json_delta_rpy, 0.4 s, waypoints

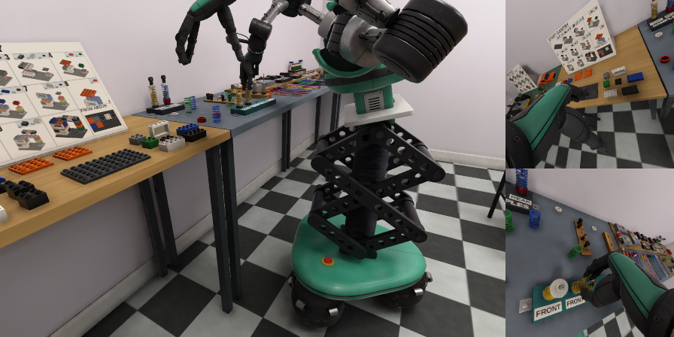R 449 -52 894, 0 0 -100, 62 -78 0, 21, tips 15 28 124, 24 64 126, 6 64 125, -10 43 58, -22 42 52. L 362 432 1021, -1 -1 -100, -98 -19 1, 96, tips 15 12 123, 21 -106 124, 4 -106 125, -13 -107 122, -28 -104 102. Base. Camera 90 1010 1042, 28 -87 -41, -95 -30 -3

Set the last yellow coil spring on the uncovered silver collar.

{"right": {"position": {"x": 0.3, "y": 0.1, "z": -0.7}, "grip": 0.28, "thumb": {"thumb_x": 0.0, "thumb_y": -2.7, "thumb_z": 0.2}, "index": {"index_x": -0.1, "index_y": 3.8, "index_z": -0.2}, "middle": {"middle_x": 0.0, "middle_y": 3.7, "middle_z": -0.2}, "ring": {"ring_x": -0.1, "ring_y": -0.8, "ring_z": 0.7}, "little": {"little_x": 0.3, "little_y": 0.0, "little_z": -0.1}}, "left": {"position": {"x": 0.0, "y": 0.0, "z": 0.1}}, "base": {"forward": -0.1, "left": 0.0, "turn_left": 0.0}}
